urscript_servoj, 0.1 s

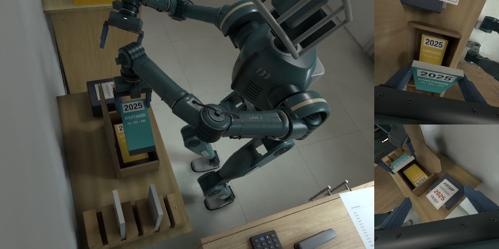R joints 46 52 -18 104 -88 82 -24, 510 -238 223, 40 65 -65, 85 -53 0, 110. L joints 99 -2 -90 60 -86 103 -28, 511 -24 173, 1 17 -99, -100 0 -1, 89. Torso joints 348. Base. Camera 667 561 1036, -30 -46 -84, -93 32 16
servoj([0.8019, 0.9111, -0.3096, 1.8170, -1.5434, 1.4366, -0.4159]) # right
rq_move(0) # right
servoj([1.7352, -0.0375, -1.5765, 1.0531, -1.5084, 1.7921, -0.4881]) # left
rq_move(48) # left
set_torso([0.348])
set_base([0.000, 0.000, 0.0000])

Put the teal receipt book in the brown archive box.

servoj([1.6657, -0.0457, -1.6214, 1.0107, -1.5543, 1.7248, -0.5242]) # left
rq_move(66) # left
